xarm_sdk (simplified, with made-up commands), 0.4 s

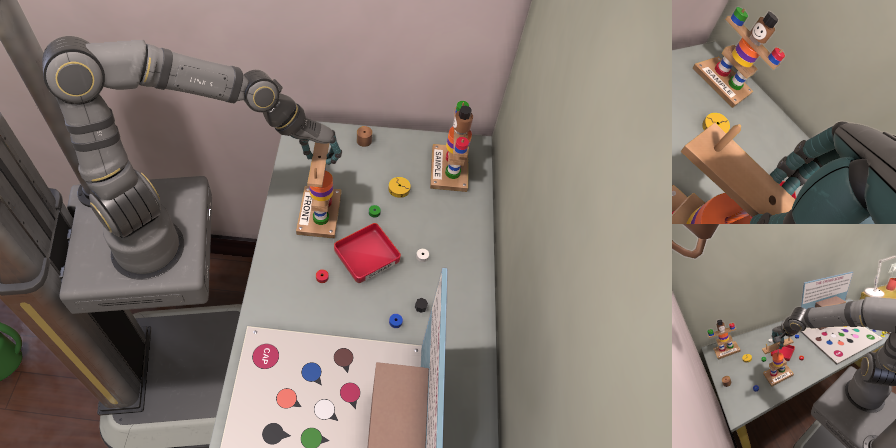R 429 133 969, 1 3 -100, 98 -21 0, 26, tips 13 19 105, 18 57 106, 3 58 105. Base. Camera 399 -717 1961, 4 56 -83, 100 -8 -1
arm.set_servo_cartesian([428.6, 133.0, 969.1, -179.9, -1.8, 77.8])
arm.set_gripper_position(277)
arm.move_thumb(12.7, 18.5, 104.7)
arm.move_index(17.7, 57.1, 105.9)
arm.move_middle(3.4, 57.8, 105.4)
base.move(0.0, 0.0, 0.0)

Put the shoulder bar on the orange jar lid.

arm.set_servo_cartesian([428.8, 132.9, 942.1, -179.9, -1.8, 77.7])
arm.set_gripper_position(123)
arm.move_thumb(12.7, 26.0, 103.1)
arm.move_index(17.5, 52.6, 104.9)
arm.move_middle(3.5, 55.4, 104.8)
base.move(0.0, 0.1, 0.0)
